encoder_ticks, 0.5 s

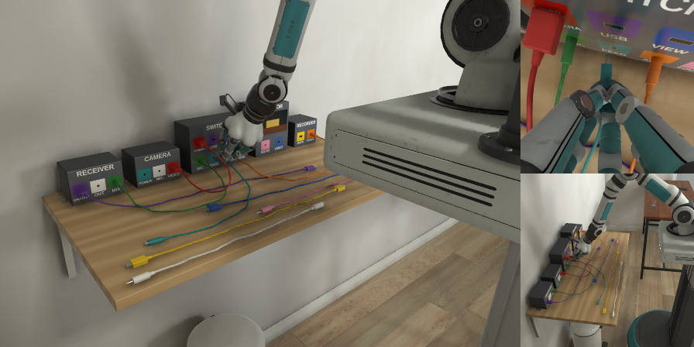R joints 4 48 109 128 15 2, 677 13 972, 54 17 -83, -52 -71 -48, 1, tips 0 -7 150, 7 -2 151, 9 6 152, 0 7 150, -6 -1 150. Torso joints 862. Base. Camera -161 588 1336, 71 -59 -38, -63 -77 1
2089,2592,3290,3504,2219,2072,1,0,-7,150,7,-2,151,9,6,152,0,7,150,-6,-1,150,862,0,0,2048

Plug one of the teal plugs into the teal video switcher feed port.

2103,2599,3250,3191,2220,2504,79,0,39,107,-48,15,84,-30,-42,82,30,-42,83,48,14,83,862,0,0,2048
